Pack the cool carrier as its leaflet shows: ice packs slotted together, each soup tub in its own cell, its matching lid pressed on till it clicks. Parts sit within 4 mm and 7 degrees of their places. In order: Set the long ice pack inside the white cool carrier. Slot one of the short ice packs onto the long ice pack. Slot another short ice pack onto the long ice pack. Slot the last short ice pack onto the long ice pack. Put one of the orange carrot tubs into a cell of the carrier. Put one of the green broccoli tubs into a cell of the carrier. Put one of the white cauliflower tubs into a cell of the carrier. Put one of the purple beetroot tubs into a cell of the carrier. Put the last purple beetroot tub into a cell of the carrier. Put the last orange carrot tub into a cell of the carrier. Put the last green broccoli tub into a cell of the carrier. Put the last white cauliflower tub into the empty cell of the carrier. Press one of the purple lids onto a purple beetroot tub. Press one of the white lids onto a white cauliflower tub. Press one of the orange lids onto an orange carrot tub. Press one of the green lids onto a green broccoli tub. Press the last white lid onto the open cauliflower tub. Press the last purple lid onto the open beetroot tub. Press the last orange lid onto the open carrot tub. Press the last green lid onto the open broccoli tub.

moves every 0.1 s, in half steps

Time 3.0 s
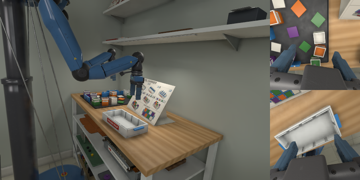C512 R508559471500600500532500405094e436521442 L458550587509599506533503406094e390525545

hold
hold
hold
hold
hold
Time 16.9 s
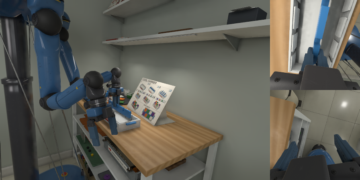C512 R480580382526595484449500414094e403558428 L476585501505600493418500442013e399553522

hold
L500500500
hold
R500500500 L500504500
L500508500502500501500
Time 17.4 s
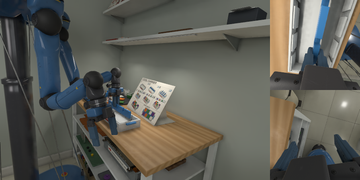C512 R480580381526595484449500414094e403558428 L476586501505600493418500442013e399553522

L500510500
L500510500
L499510502
L499510502
L500510500
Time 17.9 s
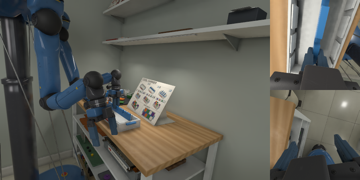C512 R480580381526595484449500414094e403558428 L476589501504600494418500442013e399553523

L500510500
L500510500
L500510500
hold
hold
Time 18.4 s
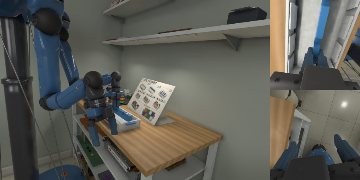C512 R480580381526595484449500414094e403558428 L476592501504600494418500442013e398553523

hold
hold
L500510500
L500524500
L499528502
L499528502
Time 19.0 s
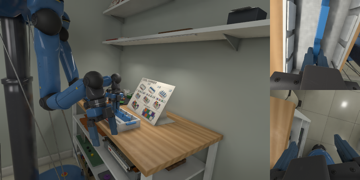C512 R480580381526595484449500414094e403558428 L476596501504600494418500442013e397554523

L500526500
L500524500
L498514499
hold
L499502502500500500500
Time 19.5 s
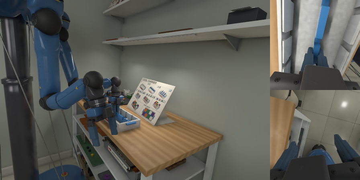C512 R480580381526595484449500414094e403558428 L476600501505600494418500442013e396554523

hold
L500498500
hold
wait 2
L500500500500500500519
hold
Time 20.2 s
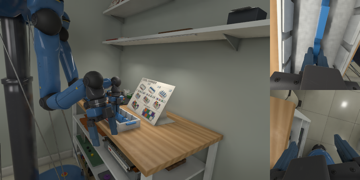C512 R480580381526595484449500414094e403558428 L476600501505600494418500442013e396554523

hold
hold
L500498500
L497484501
L497466501
